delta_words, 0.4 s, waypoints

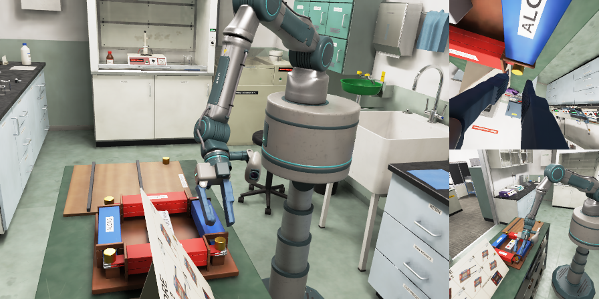R 36 490 832, 20 64 -74, 96 0 26, 30. Base. Camera 1492, 2 35 94, 100 -6 0

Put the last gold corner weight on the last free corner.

R left 2 up 5 away 20 cw 1 B500499500
